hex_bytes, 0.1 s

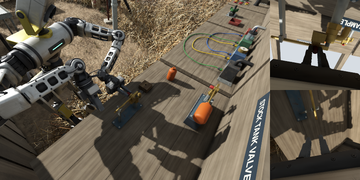R -123 535 341, 41 84 -35, 64 -54 -55, 24. L 5 580 468, 77 0 -64, 64 0 77, 16. Base. Camera 731, 6 76 65, 100 -8 0

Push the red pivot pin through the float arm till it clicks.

800800800800800800C868007FA828800800800FF4800800800
